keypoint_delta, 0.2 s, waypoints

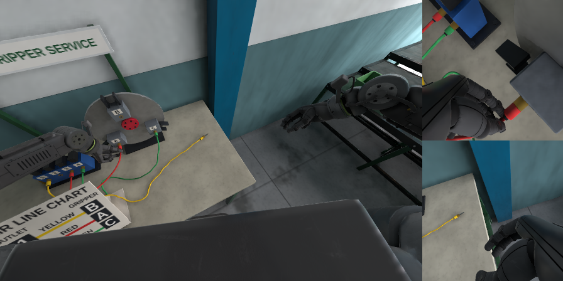R 245 356 275, -68 65 -35, 7 53 84, 27, tips 13 19 104, 20 59 106, 5 59 105, -8 34 55, -18 33 50. L -423 578 301, 61 72 35, 67 -70 27, 0, tips 13 -32 106, 23 -44 105, 5 -44 106, -8 -36 47, -18 -35 43. Base. Camera 702, 0 85 53, 100 0 0

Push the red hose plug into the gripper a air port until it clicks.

R502501501500497498500499498t500500500i499501499m500500500r500500499l500499500 L495490494505495504495505500t500508499i497488500m500488499r500502507l500501504 B500500500
